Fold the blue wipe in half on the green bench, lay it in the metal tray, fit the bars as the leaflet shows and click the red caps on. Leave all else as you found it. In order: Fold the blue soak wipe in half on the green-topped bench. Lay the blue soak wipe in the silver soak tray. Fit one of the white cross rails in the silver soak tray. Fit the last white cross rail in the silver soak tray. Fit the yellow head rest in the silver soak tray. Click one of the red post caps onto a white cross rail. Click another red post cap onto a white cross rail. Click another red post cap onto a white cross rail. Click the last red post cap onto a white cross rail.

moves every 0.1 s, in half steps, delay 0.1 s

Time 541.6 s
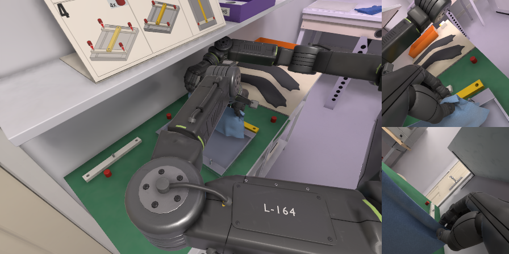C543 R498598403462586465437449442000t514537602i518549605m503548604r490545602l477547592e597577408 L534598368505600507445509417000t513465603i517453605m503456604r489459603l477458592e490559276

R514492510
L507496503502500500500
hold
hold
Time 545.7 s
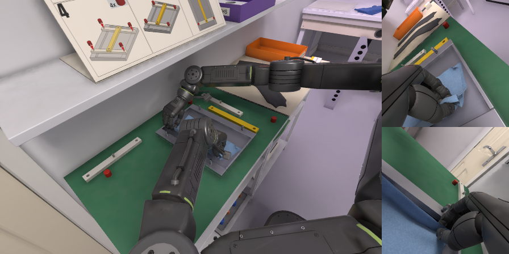C543 R478623380484598486428479434000t514537602i518549605m503548604r490545602l477547592e569575381 L515623347500600500445500416000t513465603i517453605m503455604r489459603l477458592e490569256

hold
hold
hold
L504498501
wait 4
Rt500498500i500501499m500503500r499505501l499504501 Lt500500499i500501499m500496500r500494500l499494501
Rt499486502i500509501m500511501r500512501l498512501 Lt500512501i500490500m500487501r500487501l498484501
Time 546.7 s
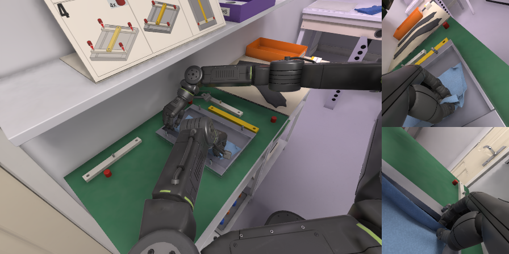C543 R478623380484598486428479434000t514537602i518549605m503548604r490545602l477547592e570575381 L516623347500600500445500417000t513465603i517453605m503455604r489459603l477458592e490569257

Rt499478503i500515501m500516501r500515500l500516500 Lt500520501i500483500m500482501r499479500l500478500
Rt499480502i500514501r500516499l500512500 Lt500520502i500483501m500484501r500484500
Rr500510499l501509499 Lr501491499
Rt500494500l501505499 Lr501494499l501496499
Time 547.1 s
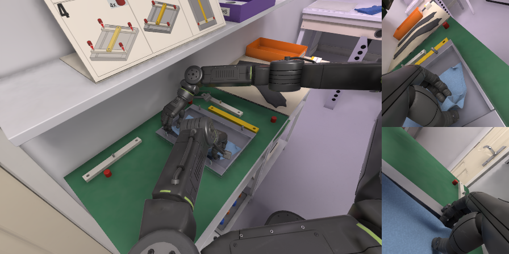C543 R478623380484598486428479434029t513519605i518561606m503562605r490559602l476562592e570575381 L516623347500600500445500417029t513481604i517439605m503439605r489441603l476437593e490569257

Rt500496500m500501500
hold
Rt500497500
hold
